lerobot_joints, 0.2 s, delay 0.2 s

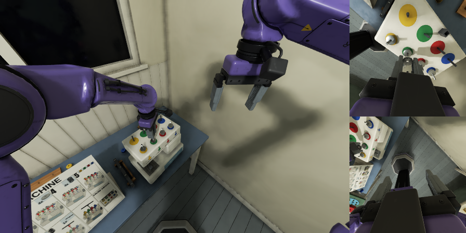R joints 152 41 69 98 7 -134 105, 389 -170 1267, 0 0 -100, 0 -100 0, 94. L joints 155 -10 17 99 19 -63 113, 491 97 1022, 0 -1 -100, 98 -21 1, 26. Torso joints 744. Base. Camera 133 -3 1466, 73 -2 -68, -3 -100 0
{"right_j1.pos": 151.8, "right_j2.pos": 41.3, "right_j3.pos": 68.9, "right_j4.pos": 98.0, "right_j5.pos": 7.4, "right_j6.pos": -134.4, "right_j7.pos": 104.8, "right_grip.pos": 100, "left_j1.pos": 154.6, "left_j2.pos": -9.8, "left_j3.pos": 16.6, "left_j4.pos": 99.1, "left_j5.pos": 19.0, "left_j6.pos": -62.6, "left_j7.pos": 112.7, "left_grip.pos": 28, "t1.pos": 744.3, "forward.pos": 0.0, "left.pos": 0.0, "turn_left.pos": 0.0}

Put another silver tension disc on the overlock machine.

{"right_j1.pos": 151.8, "right_j2.pos": 41.3, "right_j3.pos": 68.9, "right_j4.pos": 98.0, "right_j5.pos": 7.4, "right_j6.pos": -134.4, "right_j7.pos": 104.8, "right_grip.pos": 100, "left_j1.pos": 152.7, "left_j2.pos": -10.6, "left_j3.pos": 16.3, "left_j4.pos": 99.9, "left_j5.pos": 18.2, "left_j6.pos": -59.2, "left_j7.pos": 111.6, "left_grip.pos": 0, "t1.pos": 744.3, "forward.pos": 0.0, "left.pos": 0.0, "turn_left.pos": 0.0}
